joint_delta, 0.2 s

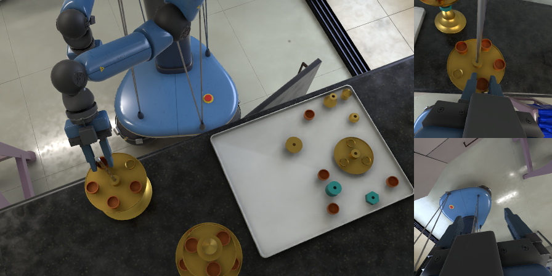R joints 1 -30 140 0 -109 -2, 240 -220 -1, 0 0 -100, 0 -100 0, 94. L joints -47 37 79 -34 -92 51, 594 -156 146, 63 14 -77, 21 -98 0, 29. Torso joints 639. Base. Camera 910 74 1062, -37 3 -93, 8 100 0

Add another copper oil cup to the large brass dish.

L500499497500503502494 B500500500
